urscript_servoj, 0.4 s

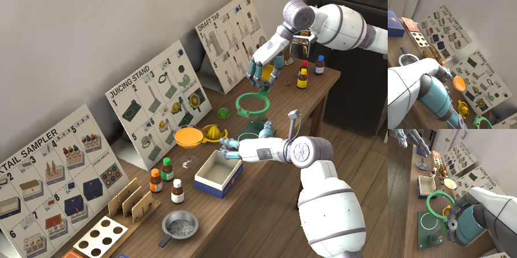R joints 49 54 -27 108 72 -78 -6, 657 -300 217, -2 -1 -100, 76 65 -2, 23, tips 21 36 153, 34 80 154, 9 79 154. L joints 35 35 -35 129 18 -66 124, 642 23 241, 41 -84 -35, -80 -52 31, 119, tips 21 14 152, 30 -130 154, 6 -130 154. Torso joints 555. Base. Camera 423 1129 1163, 26 -74 -63, -95 -33 0
servoj([0.8574, 0.9426, -0.4794, 1.8843, 1.2543, -1.3552, -0.1104]) # right
rq_move(206) # right
set_thumb([0.021, 0.036, 0.153]) # right
set_index([0.034, 0.080, 0.154]) # right
set_middle([0.009, 0.079, 0.154]) # right
servoj([0.6109, 0.6074, -0.6123, 2.2494, 0.3181, -1.1539, 2.1562]) # left
rq_move(0) # left
set_thumb([0.021, 0.014, 0.152]) # left
set_index([0.030, -0.130, 0.154]) # left
set_middle([0.006, -0.130, 0.154]) # left
set_torso([0.555])
set_base([0.000, 0.000, 0.0000])

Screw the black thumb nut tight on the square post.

servoj([0.8395, 0.8989, -0.5213, 2.0571, 0.7282, -1.5617, 0.7333]) # right
rq_move(238) # right
set_thumb([0.024, 0.054, 0.148]) # right
set_index([0.032, 0.071, 0.151]) # right
set_middle([0.009, 0.072, 0.151]) # right
servoj([0.6109, 0.6068, -0.6128, 2.2483, 0.3175, -1.1548, 2.1564]) # left
set_thumb([0.021, 0.013, 0.152]) # left
set_base([0.000, 0.000, -0.0002])
